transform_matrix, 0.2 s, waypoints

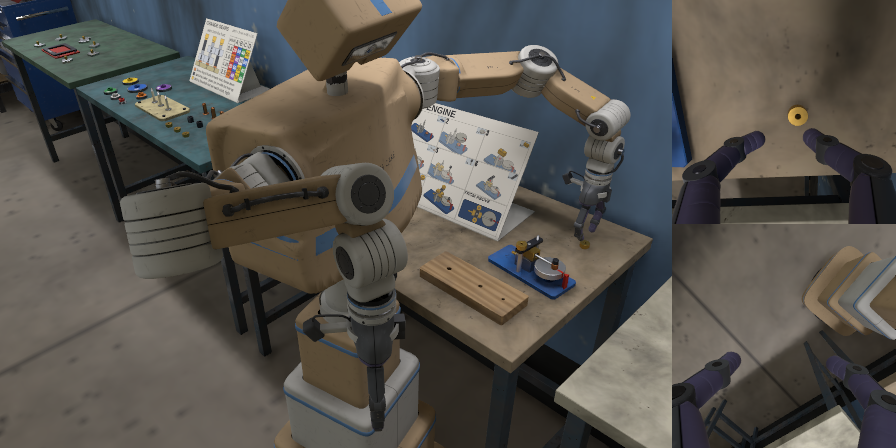R 305 -358 1157, 0 0 -100, -57 82 0, 80, tips 0 -49 146, 0 48 147. L 384 521 922, 0 -1 -100, 26 97 -1, 35, tips 0 26 146, 0 -25 146. Base. Camera 605 -813 1794, -50 67 -55, 82 57 -7
right matrix: -0.819 -0.574 -0.004 0.305 -0.574 0.819 0.000 -0.358 0.003 0.002 -1.000 1.157; gripper: 0.080; thumb: 0.000 -0.049 0.146; index: 0.000 0.048 0.147
left matrix: -0.966 0.257 0.000 0.384 0.257 0.966 -0.005 0.521 -0.001 -0.005 -1.000 0.922; gripper: 0.035; thumb: 0.000 0.026 0.146; index: 0.000 -0.025 0.146
base: 0.000 0.000 0.000

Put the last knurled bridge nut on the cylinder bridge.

right matrix: -0.819 -0.574 -0.004 0.305 -0.574 0.819 0.001 -0.358 0.002 0.003 -1.000 1.157; gripper: 0.081
left matrix: -0.998 0.068 0.000 0.381 0.068 0.998 -0.006 0.541 0.000 -0.006 -1.000 0.908; index: 0.000 -0.026 0.147
